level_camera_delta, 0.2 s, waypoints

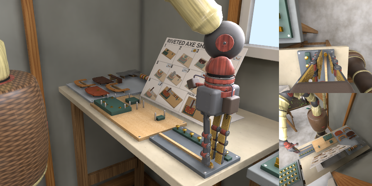R 178 337 531, 0 100 0, -83 0 -56, 20. Base. Camera 371, 0 32 95, 100 0 0

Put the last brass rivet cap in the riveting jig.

R500507499501500500500
